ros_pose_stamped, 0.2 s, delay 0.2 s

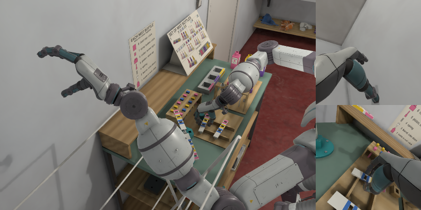R 633 10 47, 0 0 -100, 99 13 -1, 32, tips 21 32 154, 34 84 155, 9 84 155. L 866 667 701, 91 37 -18, -20 0 -98, 119, tips 21 14 152, 30 -130 154, 6 -130 154. Camera 232 1080 1158, 42 -63 -65, -85 -53 -4
right_pose: {position: {x: 0.6330, y: 0.0104, z: 0.0472}, orientation: {x: -0.658, y: -0.753, z: 0.002, w: 0.001}}
right_gripper: {position: 0.0323}
right_thumb: {thumb_x: 0.0213, thumb_y: 0.0316, thumb_z: 0.1536}
right_index: {index_x: 0.0337, index_y: 0.0842, index_z: 0.1546}
right_middle: {middle_x: 0.0092, middle_y: 0.0843, middle_z: 0.1550}
left_pose: {position: {x: 0.8661, y: 0.6674, z: 0.7011}, orientation: {x: -0.623, y: 0.451, z: -0.336, w: 0.543}}
left_gripper: {position: 0.1190}
left_thumb: {thumb_x: 0.0214, thumb_y: 0.0135, thumb_z: 0.1519}
left_index: {index_x: 0.0299, index_y: -0.1296, index_z: 0.1536}
left_middle: {middle_x: 0.0058, middle_y: -0.1302, middle_z: 0.1545}

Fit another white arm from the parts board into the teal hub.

right_pose: {position: {x: 0.6331, y: 0.0100, z: 0.0457}, orientation: {x: -0.658, y: -0.753, z: 0.001, w: 0.001}}
right_gripper: {position: 0.0284}
right_thumb: {thumb_x: 0.0213, thumb_y: 0.0346, thumb_z: 0.1536}
right_index: {index_x: 0.0337, index_y: 0.0822, index_z: 0.1546}
right_middle: {middle_x: 0.0092, middle_y: 0.0813, middle_z: 0.1550}
left_pose: {position: {x: 0.8656, y: 0.6668, z: 0.7017}, orientation: {x: -0.623, y: 0.451, z: -0.337, w: 0.544}}
left_index: {index_x: 0.0300, index_y: -0.1296, index_z: 0.1536}
left_middle: {middle_x: 0.0058, middle_y: -0.1301, middle_z: 0.1545}
